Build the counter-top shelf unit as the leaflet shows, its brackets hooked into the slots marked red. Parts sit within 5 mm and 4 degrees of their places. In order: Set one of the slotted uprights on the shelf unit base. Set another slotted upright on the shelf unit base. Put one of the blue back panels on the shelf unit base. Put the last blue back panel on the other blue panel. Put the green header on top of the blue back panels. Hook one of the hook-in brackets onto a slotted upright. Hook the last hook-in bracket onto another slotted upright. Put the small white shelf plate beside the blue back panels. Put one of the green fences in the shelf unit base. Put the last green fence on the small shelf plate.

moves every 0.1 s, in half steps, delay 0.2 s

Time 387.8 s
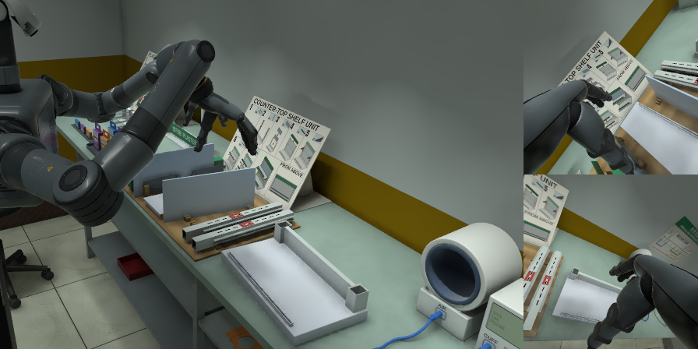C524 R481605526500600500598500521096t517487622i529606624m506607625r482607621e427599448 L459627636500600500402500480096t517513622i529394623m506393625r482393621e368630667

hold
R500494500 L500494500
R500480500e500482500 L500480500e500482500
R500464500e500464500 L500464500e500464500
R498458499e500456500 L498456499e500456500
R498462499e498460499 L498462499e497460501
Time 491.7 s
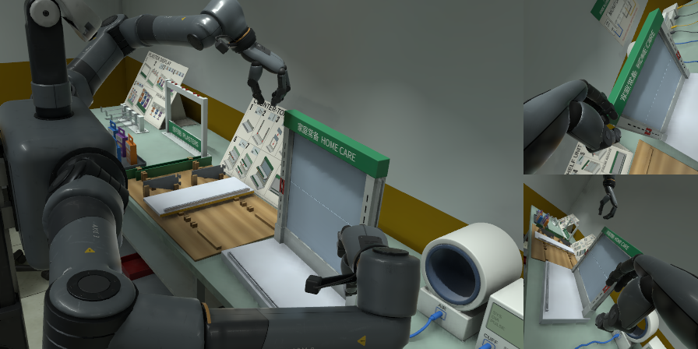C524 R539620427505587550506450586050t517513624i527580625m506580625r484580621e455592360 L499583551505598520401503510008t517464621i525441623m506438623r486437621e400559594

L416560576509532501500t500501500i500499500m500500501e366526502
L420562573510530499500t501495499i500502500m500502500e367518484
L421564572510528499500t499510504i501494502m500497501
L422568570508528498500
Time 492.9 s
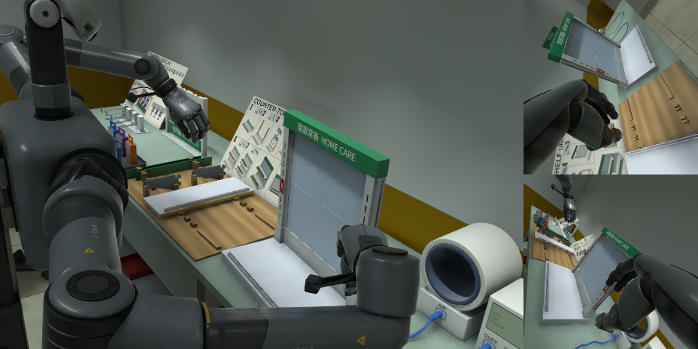C524 R538620427505587549506450587050t517513624i527580625m506580625r484580621e455592360 L450629599527592529425502566016t517469624i525437625m506437624r486437621e338566577

L428582562505518499500
L428584562505516499500
L428584559505516499500e503516511
L428582555505516499500
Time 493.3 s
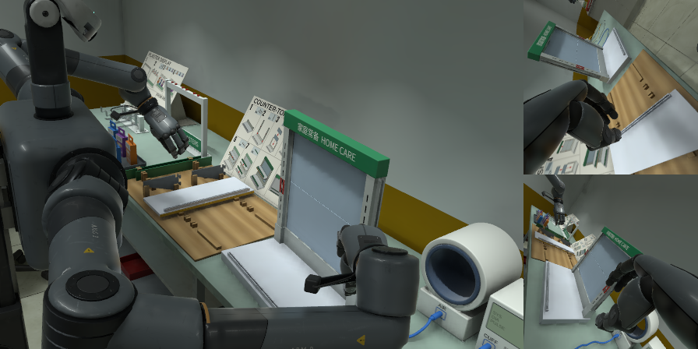C524 R539620427506587549506450587050t517513624i527580625m506580625r484580621e455592360 L434647613533590528434501575016t517469624i525437625m506437624r486437621e336568577

L436572550504512498500
L445562542503510499500
L459544529503508499500
L474528520
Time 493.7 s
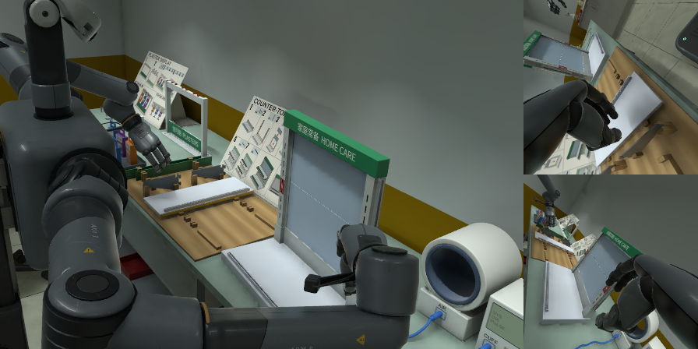C524 R538619427506587549506450587050t517513624i527580625m506580625r484580621e455592360 L421663624538589526442501581016t517469624i525437625m506437624r486437621e339571581

L488514509502502501500
hold
hold
hold
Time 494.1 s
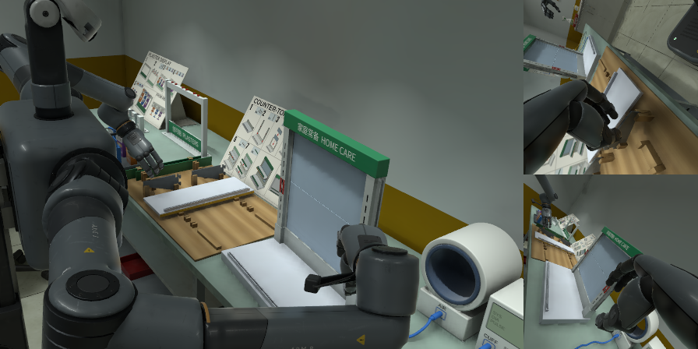C524 R538620427506587549506450587050t517513624i527580625m506580625r484580621e455592360 L417667626539588526444500583016t517469624i525437625m506437624r486437621e341571583

hold
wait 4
L504502500496500502500
L508506502494500506500
L512510507490500513500
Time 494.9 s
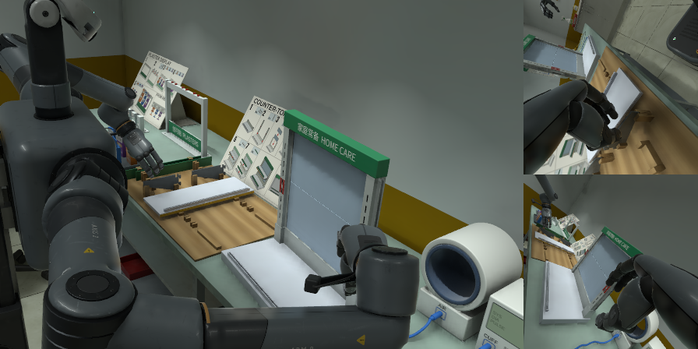C524 R538620427506587549506450587050t517513624i527580625m506580625r484580621e455592360 L418667626538589525444500583016t517469624i525437625m506437624r486437621e342571583

L515514509488500516500
L518522508487500518500
L517530510489500514500
L514534508493500508500
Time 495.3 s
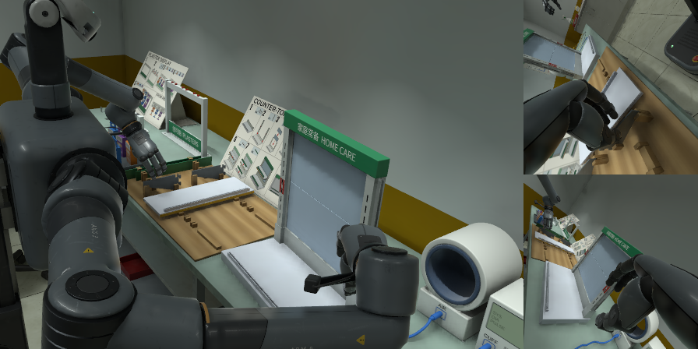C524 R538620427506587549506450587050t517513624i527580625m506580625r484580621e455592360 L420671628528594518444501583016t517469624i525437625m506437624r486437621e350572589

L510534506498500503500t500496500i500504500m500502500r500503500
L505526503t500494500i499506500m500505500r500506500
L501514503i499506500
L502504501t500495500i499506500m500505500r501506500
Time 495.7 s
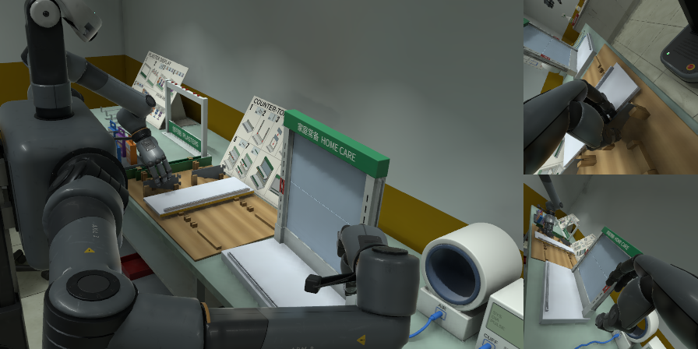C524 R539620427506587549506450587050t517513624i527580625m506580625r484580621e455592360 L423677629524596515444501583013t517467624i525439625m506438624r486438621e358573594

Lt500495500i499506500m500505500r501506500
L500500500t500495500i499506499m500505500r501506500
Lt500496500i500501499m500505500r500501499
Lt501492497i499507498m500501499r500503499
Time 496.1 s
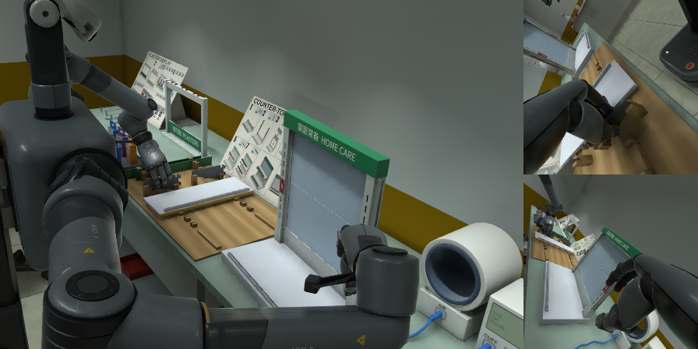C524 R539620427506587549506450587050t517513624i527580625m506580625r484580621e455592360 L423678629524596515444501583000t516461624i524445626m506445625r487446622e359573595

Lt503479491i499514495m500504497r500504498
Lt505468483i498521490m500508494r500505498
Lt505466482i498522489m500510495r500506497
Li498523489m500510495
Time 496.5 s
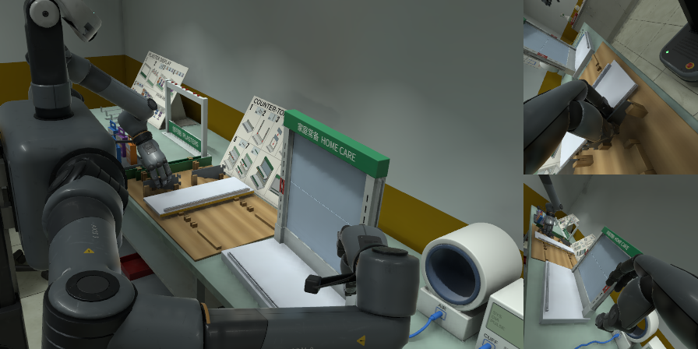C524 R539620427506587549506450587050t517513624i527580625m506580625r484580621e455592360 L423678629524596515444501583000t517459623i524446625m506445624r487446621e359573595

L499500502
L499498502
L499490502
L499480502
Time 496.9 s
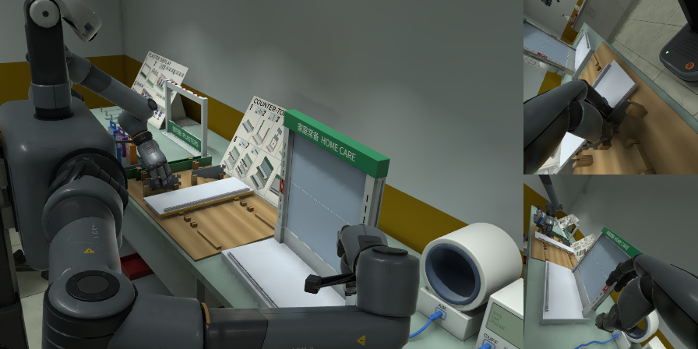C524 R539620427506587549506450587050t517513624i527580625m506580625r484580621e455592360 L423678629524596515444501583000t516459623i524446625m506446624r487446621e359573595

L499466502
L500450500
L502436497
L514430488
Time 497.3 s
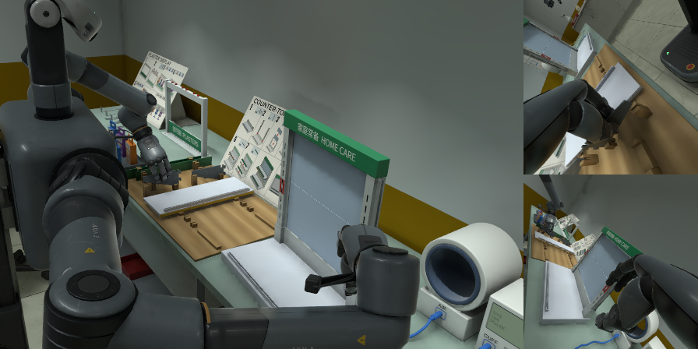C524 R539620427505587549506450587050t517513624i527580625m506580625r484580621e455592360 L423670629524596515444501583000t516459623i524446625m506446624r487447621e354572592

L547440460
L576456434
L589464420500502500500
L590468414
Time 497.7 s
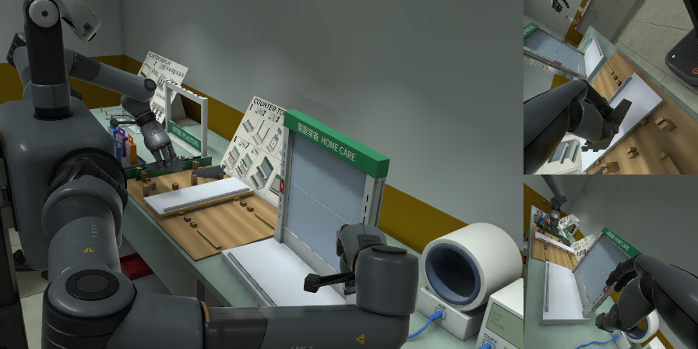C524 R538619427506587549506450587050t517513624i527580625m506580625r484580621e455592360 L432659621524596515444501583000t516459623i524446625m506446624r487447621e349570588

L587470412500502500500
L582474409500504500500
L578476404499504497500
L575478400
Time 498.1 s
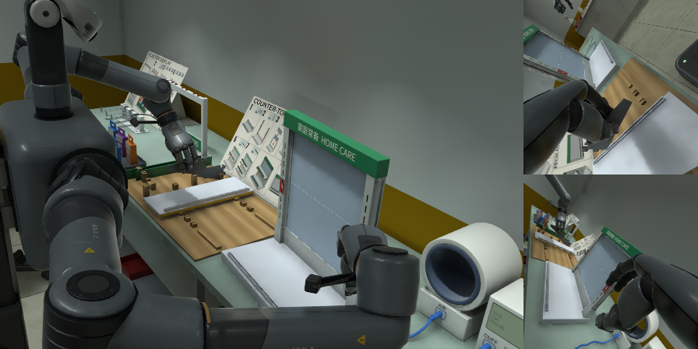C524 R538620427506587549506450587050t517513624i527580625m506580625r484580621e455592360 L453652599523596515446500584000t516459623i524446625m506446624r487447621e353570591

L573480397500504500500t507466482r500504498e544492519
L569482395500504500500e555488521
L568482394e561488519
L563488393501502498500e569490517
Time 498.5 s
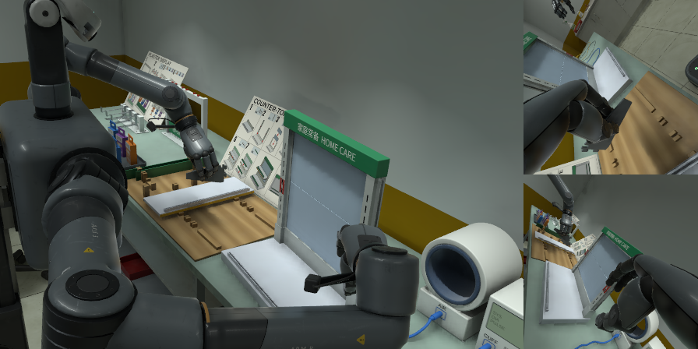C524 R538620427506587549506450587050t517513624i527580625m506580625r484580621e455592360 L466648579523596515448500585000t517459623i524446625m506446624r487447621e363568595

L561488392501504498500e580488515
L562490391498504499500e591490512
L562492391498504499500e600486503
L562492391
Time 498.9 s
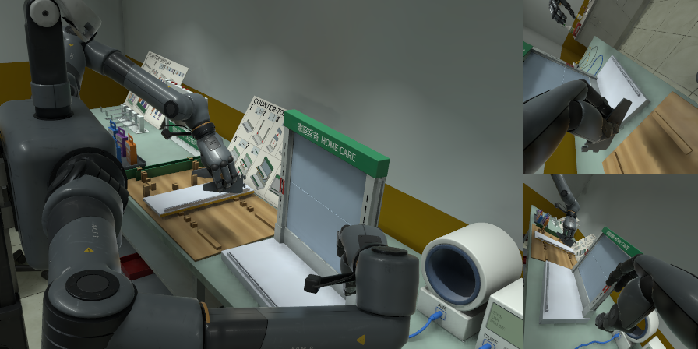C524 R538620427506587549506450587050t517513624i527580625m506580625r484580621e455592360 L482645552523596514450499587000t517459623i524446625m506446624r487447621e381566598

L562492391501502498500
L562492391
L563494393498502499500
L567494395498502499500e609506460
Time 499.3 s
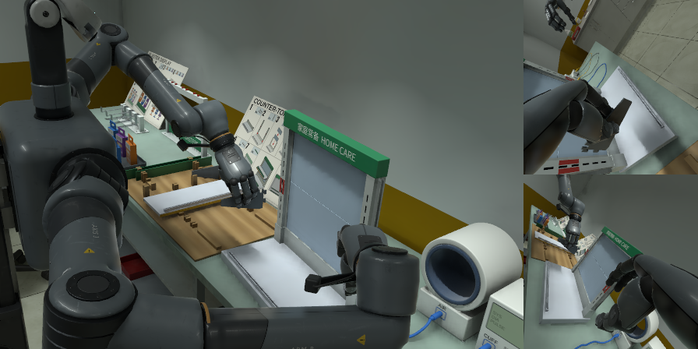C524 R539620427506587549506450587050t517513624i527580625m506580625r484580621e455592360 L493644530524596515451499587000t517459623i524446625m506446624r487447621e405564595

L569494395e609508449
L571492396499502497500e602512442
L573490397e593510434
L573490397e588510422
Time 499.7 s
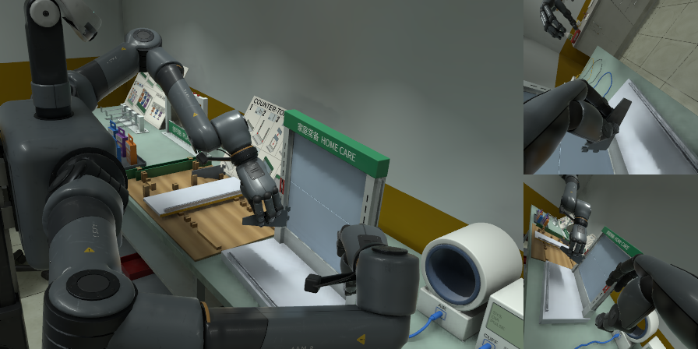C524 R539620427506587549506450587050t517513624i527580625m506580625r484580621e455592360 L509642503524596514453499588000t517459623i524446625m506446624r487447621e429565584

L573490399
L574490402501500498500
L568492412
L557492427e542512425
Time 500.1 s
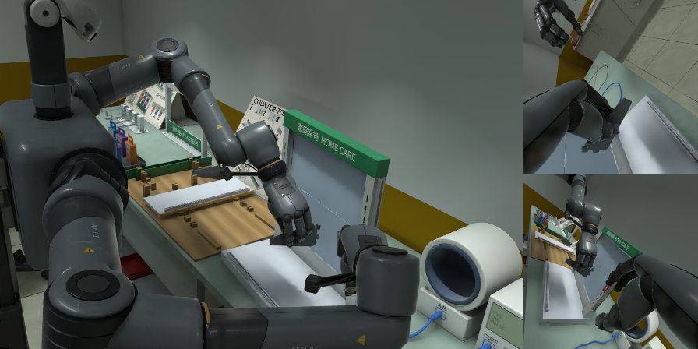C524 R539620427506587549506450587050t517513624i527580625m506580625r484580621e455592360 L523641483524596514453499588000t517459623i524446625m506446624r487447621e447567565

L542492448i498524488m500509496r500503499e529510443
L529494471e517510464
L516498489498500499500e507506483
hold
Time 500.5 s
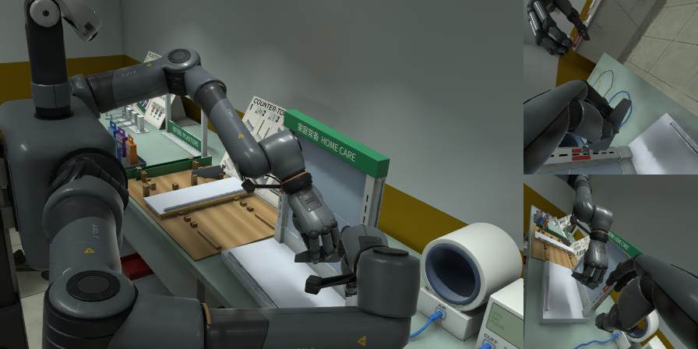C524 R539620427506587549506450587050t517513624i527580625m506580625r484580621e455592360 L532640470524596515453498588000t517459623i524446625m506446624r487447621e453570552

hold
hold
L505498508498504496500
L511498513496506495500
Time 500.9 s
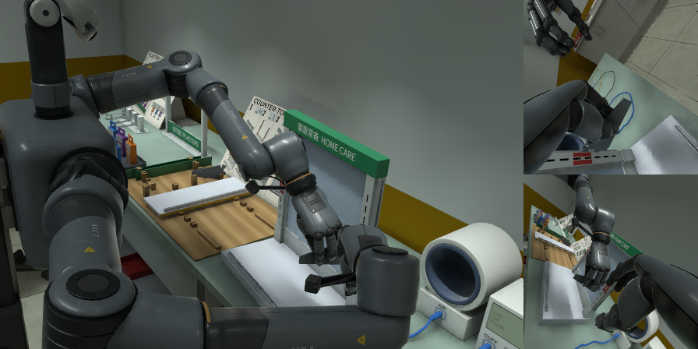C524 R539620427506587549506450587050t517513624i527580625m506580625r484580621e455592360 L533640470524596513454499589000t517459623i524446625m506446624r487447621e454570551

L513498517493506496500
L515498518493506496500
L512498514
L509500508
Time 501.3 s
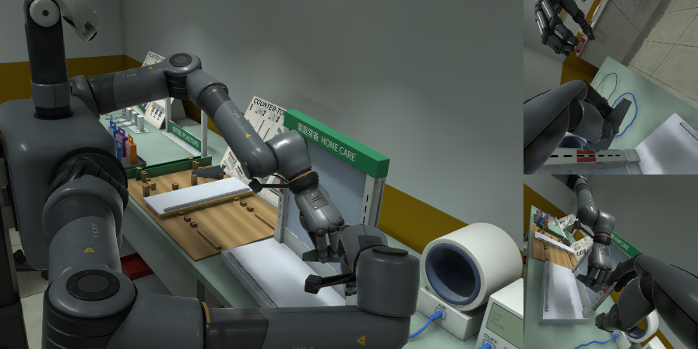C524 R539620427506587549506450587050t517513624i527580625m506580625r484580621e455592360 L536639473528596508458505591000t517459623i524446625m506446624r487447621e453573555

L505498503
hold
hold
hold
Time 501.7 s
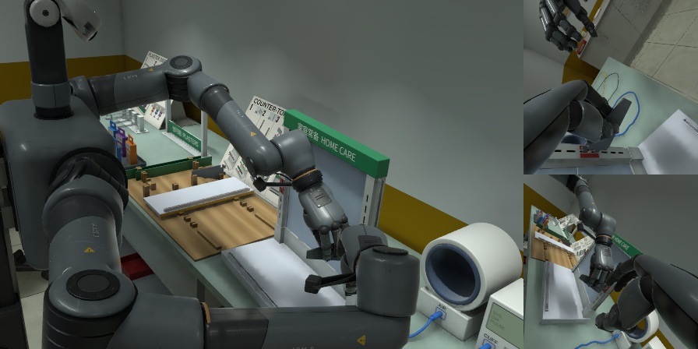C524 R539620427506587549506450587050t517513624i527580625m506580625r484580621e455592360 L537639474528596508458505591000t517459623i524446625m506446624r487447621e453574555

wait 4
L500500500
L503500499499500502500
L504500500
L505498503
L505498503
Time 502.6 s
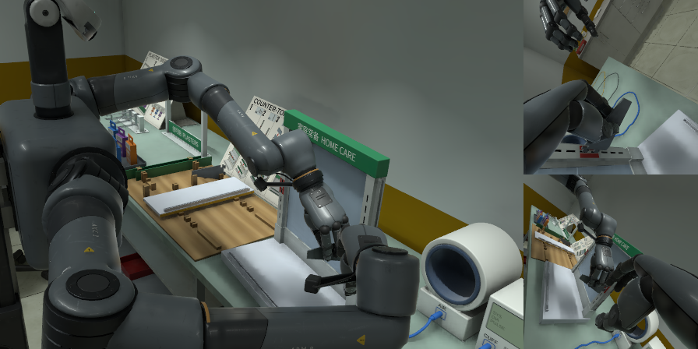C524 R539620427506587549506450587050t517513624i527580625m506580625r484580621e455592360 L538639474527596508458505591000t517459623i524446625m506446624r487447621e454574554

L504500498
L503500495
L503500495
L501498498
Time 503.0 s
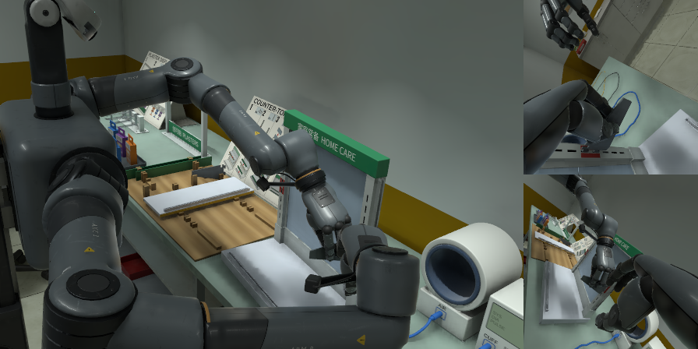C524 R539620427506587549506450587050t517513624i527580625m506580625r484580621e455592360 L538639474527596508458505591000t517459623i524446625m506447624r487447621e454575553

L498498503
L499498506
L500500507
L503500506
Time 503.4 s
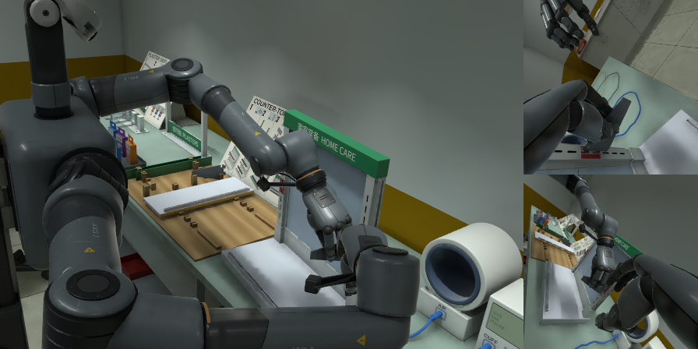C524 R539620427505587549506450587050t517513624i527580625m506580625r484580621e455592360 L539639474527596508458505591000t517459623i524446625m506447624r487447621e454575554

L506498506
L507498504502500501500
L506500501
L502502501
